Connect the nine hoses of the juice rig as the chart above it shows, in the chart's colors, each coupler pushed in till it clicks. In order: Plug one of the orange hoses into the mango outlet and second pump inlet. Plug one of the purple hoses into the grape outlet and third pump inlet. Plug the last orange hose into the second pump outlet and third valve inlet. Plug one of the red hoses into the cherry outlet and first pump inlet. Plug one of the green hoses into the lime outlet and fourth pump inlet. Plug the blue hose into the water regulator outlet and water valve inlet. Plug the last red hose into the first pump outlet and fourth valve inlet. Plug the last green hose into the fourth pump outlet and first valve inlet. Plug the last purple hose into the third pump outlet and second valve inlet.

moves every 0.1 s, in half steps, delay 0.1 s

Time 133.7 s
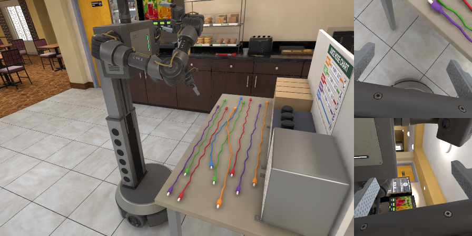C528 R480514561425479563497406465110e490569474 L531649625550587503507500400110e452624677

R529526514569554508500e427632515
R540522504560560517500e417626517
R555518494549564533500e405620520
R578522480533562552500e398608514
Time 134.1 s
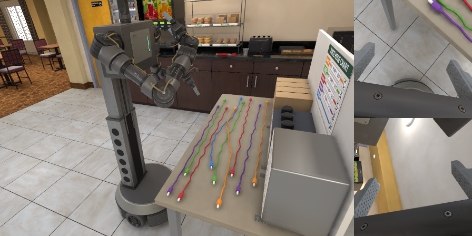C528 R486519564451444567480433429110e476596478 L531649625550587503507500400110e452624677

R596530465518554568500e398588507
R606542453509542580500e406570500
R608554441508532587500e414552493
R604568432510524588500e421542490
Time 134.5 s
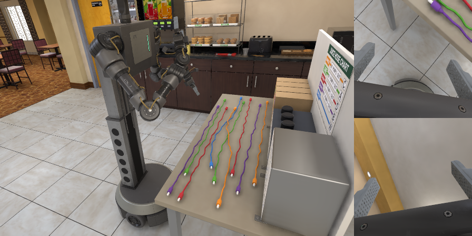C528 R504525558505425565480435427110e457614480 L530649625550587503507500400110e452624677

R593578425514520587500
R582588419519518587500
R567596412524520585500
R552602407527522580500
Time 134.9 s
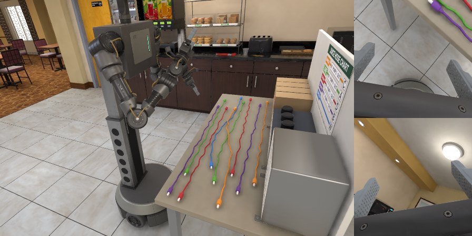C528 R523540544557439554508438422110e442621477 L531649625550587503507500400110e452624677

R538612404530524578500
R526618402533526575500e433514494
R511626401536528572500e432514501
R497630403535530568500e432514503
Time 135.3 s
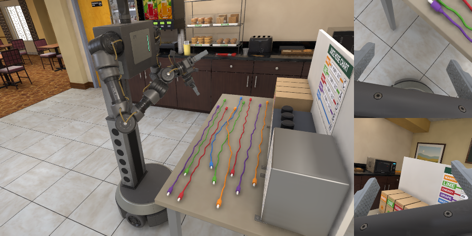C528 R531562525590470533521464409110e428625475 L531649625550587503507500400110e452624677

R480632405533534564500e432512503
R466634406533536562500e434510506
R454636408531538559500e433508511
R442634411529540558500e434506513
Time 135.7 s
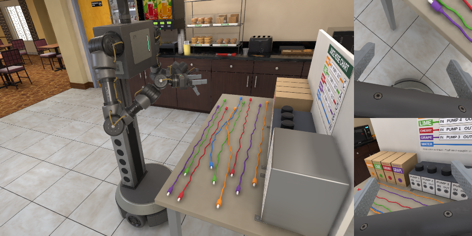C528 R528589506599509509509494401110e414627475 L530649625550587503507500400110e452624677

R430632418526542556500e435504514
R420622426524540551500e437502516
R411614431521540548500e438502517
R404606434518540547500e440500517
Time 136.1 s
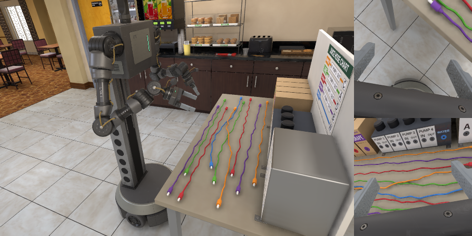C528 R514615489589545488481512402110e400627477 L531649625550587503507500400110e452624677

R403594443514538542500e446496516
R406582451513534538500e453496516
R409570454509534535500e456496515
R413560465508530531500
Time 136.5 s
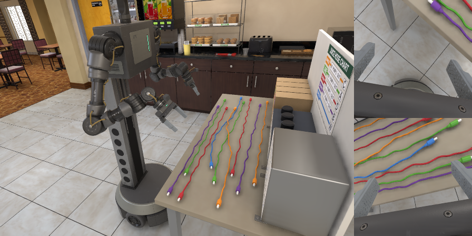C528 R495634477567570474453512413110e388626480 L530649625550587503507500400110e452624677

R423548468506528528500
R430540475505524524500
R441530480503520520500
R450522483502516516500
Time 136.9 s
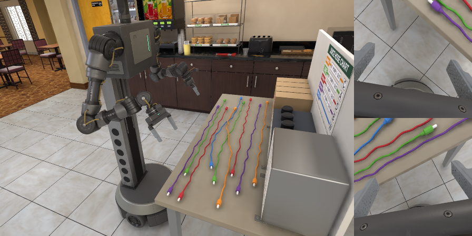C528 R479645471546582467435506424110e380625482 L530649625550587503507500400110e452624677

R463516488502512512500
R474512493501508508500
R486506497
R495502498499502503500
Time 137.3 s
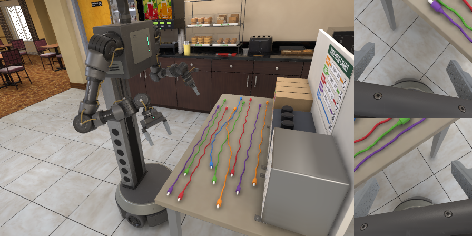C528 R471648469536586464429501430110e377624482 L530649625550587503507500400110e452624677

hold
hold
hold
B501500500
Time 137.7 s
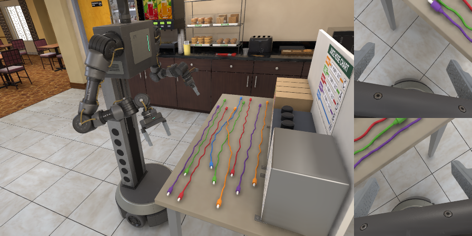C528 R470649468534587464428500431110e377624482 L531649625550587503507500400110e452624677

B508500500
B520500500
B533500500
B544500500
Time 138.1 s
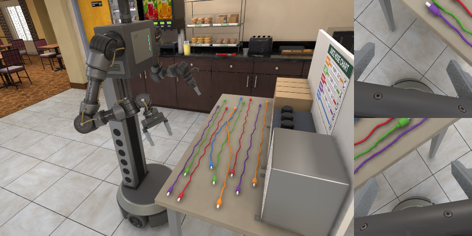C528 R474648467535586464428500431110e380624480 L534648624550586503507500400110e455624676

B553500500
B561500500
B566500500
B568500500
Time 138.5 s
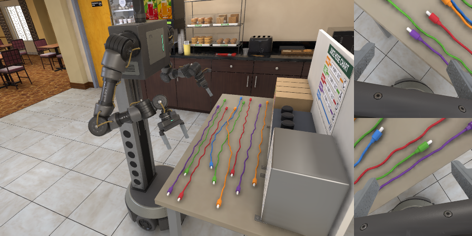C528 R496649458534587464428500431110e400624473 L556649615550587503507500400110e474624669

B569500500
B566500500
B560500500
B552500500
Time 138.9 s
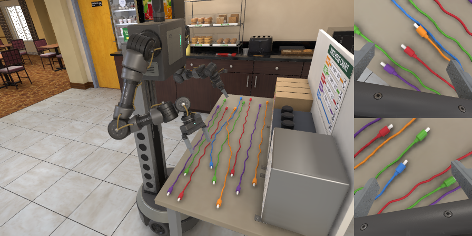C528 R522649448534587464428499431110e425624463 L582649605550587503507500400110e500624659

B543500500
B531500500
B519500500
B507500497
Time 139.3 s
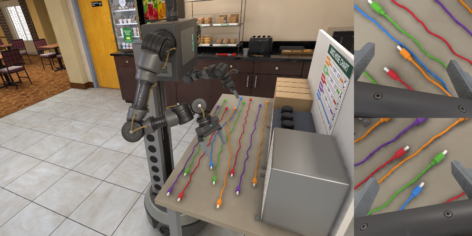C528 R537649442534587464428499431110e442624456 L597649599550587503507500400110e517624652

B501500487
B499500476
R496500500 L497498499 B500500473
B500500484
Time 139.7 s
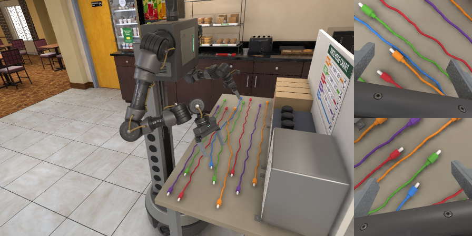C528 R532648440533587462425500434110e441624457 L599648595550586501502500400110e522624650

R504502498
hold
hold
hold
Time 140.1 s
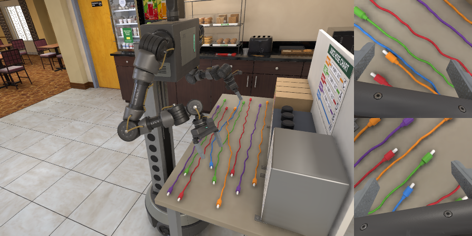C528 R530649439532587462424500435110e438624458 L600649592550587500501500400110e525624649

L500500500
hold
hold
hold
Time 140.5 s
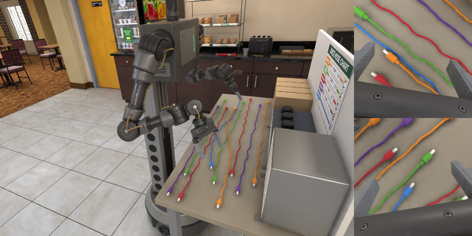C528 R530649439532587462424500435110e438624458 L600649592550587500501500400110e525624649

hold
R509504496500506500496 L514504507500494500496
R520510491502512499485 L530510513498488501485
R538518483504522498500 L555518523496478502500
